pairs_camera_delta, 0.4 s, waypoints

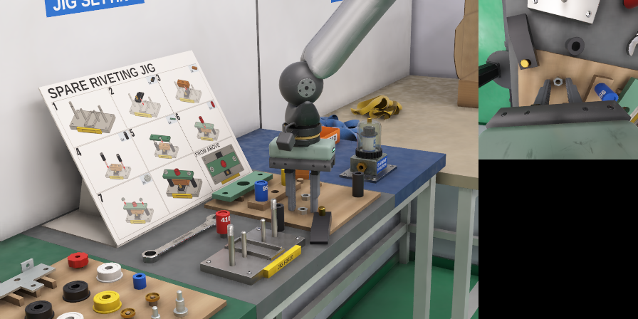R 117 81 1279, 4 95 30, -95 -6 31, 30. Camera 495, -4 -95 -30

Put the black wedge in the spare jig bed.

position x=+6 y=-39 z=-39 rotation rx=+2.8 ry=-1.8 rz=-2.3
